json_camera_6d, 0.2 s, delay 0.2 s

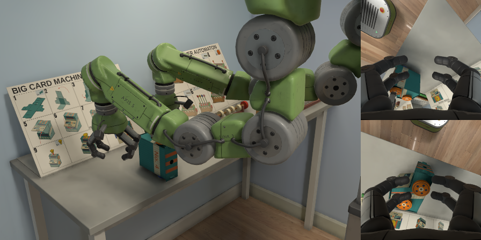R -41 55 1182, 3 93 37, -44 35 -83, 40, tips 18 -28 131, 18 28 131, -18 28 130, -18 -28 130. L -183 101 1061, 6 85 52, -98 -5 19, 48, tips 19 32 131, 18 -32 130, -18 -31 130, -18 32 131. Base. Camera 1426, -3 -93 -37
{"right": {"position": [-0.041, 0.055, 1.182], "rotation": [0.898, 0.136, -0.419, -0.439, 0.346, -0.829], "gripper": 0.040, "thumb": [0.018, -0.028, 0.131], "index": [0.018, 0.028, 0.131], "middle": [-0.018, 0.028, 0.130], "ring": [-0.018, -0.028, 0.130]}, "left": {"position": [-0.183, 0.101, 1.061], "rotation": [-0.190, 0.523, -0.831, -0.980, -0.047, 0.195], "gripper": 0.048, "thumb": [0.019, 0.032, 0.131], "index": [0.018, -0.032, 0.130], "middle": [-0.018, -0.031, 0.130], "ring": [-0.018, 0.032, 0.131]}, "base": [0.000, 0.000, 0.000]}

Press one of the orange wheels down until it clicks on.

{"right": {"position": [-0.041, 0.059, 1.183], "rotation": [0.898, 0.136, -0.419, -0.439, 0.346, -0.829], "gripper": 0.028, "thumb": [0.018, -0.023, 0.131], "index": [0.018, 0.020, 0.131], "middle": [-0.018, 0.020, 0.130], "ring": [-0.018, -0.020, 0.130]}, "left": {"position": [-0.183, 0.101, 1.061], "rotation": [-0.190, 0.523, -0.831, -0.980, -0.047, 0.194], "gripper": 0.048, "thumb": [0.019, 0.032, 0.131], "index": [0.018, -0.033, 0.131], "middle": [-0.018, -0.031, 0.130], "ring": [-0.018, 0.032, 0.130]}, "base": [0.000, 0.000, 0.000]}
